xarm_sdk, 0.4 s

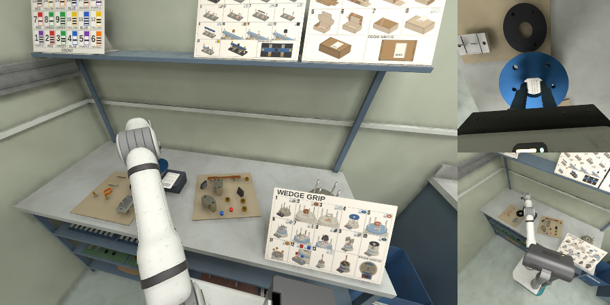R 481 -559 173, 0 0 -100, 0 -100 0, 25. Base. Head -77 36. Camera -57 64 780, 18 -79 -59, -98 -22 0
arm.set_servo_cartesian([480.7, -558.7, 173.2, -179.8, 0.3, 0.2])
arm.set_gripper_position(190)
base.move(0.0, 0.0, 0.0)
head.move(-77.3, 35.8)

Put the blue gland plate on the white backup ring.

arm.set_servo_cartesian([480.9, -558.5, 174.4, -179.8, 0.2, 0.2])
arm.set_gripper_position(263)
base.move(-2.0, 0.0, 0.0)
